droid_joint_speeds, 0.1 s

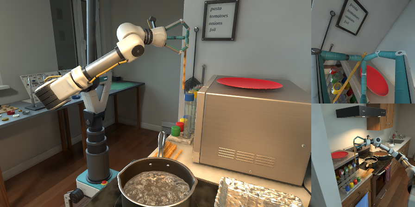R joints 101 56 -64 88 -52 36 -121, 690 -101 1414, 59 80 1, 80 -59 1, 2, tips 0 -9 162, 4 5 168, -4 6 168. Torso joints 278. Base. Camera 949 -994 1384, -41 86 -29, 90 44 2

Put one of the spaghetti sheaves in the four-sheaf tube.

[-0.05, -0.13, 0.03, -0.21, 0.04, 0.06, -0.15, 0.99, 0.000, 0.000, 0.000, 0.000, 0.000, 0.000, 0.000, 0.000, 0.000, 0.000, 0.000, 0.000, 0.00]
